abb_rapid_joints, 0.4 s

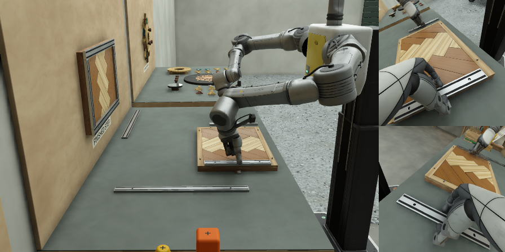R joints 64 61 -87 124 93 -45 -17, 441 -139 8, -25 -12 -96, 1 99 -12, 19, tips 16 26 122, 17 76 123, 7 47 80, -11 43 71. L joints 47 77 -60 106 112 -70 -54, 487 375 32, -24 17 -95, 1 98 17, 11, tips 16 -31 123, 18 -69 124, 7 -48 68, -11 -47 60. Torso joints 744. Base. Camera 662 1563 579, 0 -95 -32, -100 0 -2
T_ROB_R: MoveAbsJ [64.4,60.9,-86.5,124.1,93.0,-45.2,-17.2], vmax, fine, tool0;
T_ROB_R: g_MoveTo 19.3;
T_ROB_R: Set_thumb [15.6,25.8,122.1];
T_ROB_R: Set_index [17.2,76.0,123.3];
T_ROB_R: Set_middle [6.9,46.7,80.0];
T_ROB_R: Set_ring [-10.7,43.2,71.2];
T_ROB_L: MoveAbsJ [46.8,76.6,-60.1,106.5,111.6,-70.0,-54.1], vmax, fine, tool0;
T_ROB_L: g_MoveTo 10.9;
T_ROB_L: Set_thumb [16.5,-31.4,122.9];
T_ROB_L: Set_index [18.5,-68.8,123.9];
T_ROB_L: Set_middle [7.2,-48.2,68.2];
T_ROB_L: Set_ring [-10.8,-46.7,60.1];
Set_torso [743.9];
Set_base [0.0,0.0,0.0];

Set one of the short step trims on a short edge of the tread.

T_ROB_R: g_MoveTo 8.9;
T_ROB_R: Set_thumb [17.1,33.8,122.1];
T_ROB_R: Set_index [18.4,69.9,123.3];
T_ROB_R: Set_middle [6.2,46.5,79.5];
T_ROB_R: Set_ring [-10.7,43.2,70.8];
T_ROB_L: g_MoveTo 12.8;
T_ROB_L: Set_thumb [16.5,-30.4,122.9];
T_ROB_L: Set_index [19.1,-69.8,123.9];
T_ROB_L: Set_middle [7.2,-48.4,68.7];
T_ROB_L: Set_ring [-10.8,-46.8,60.0];
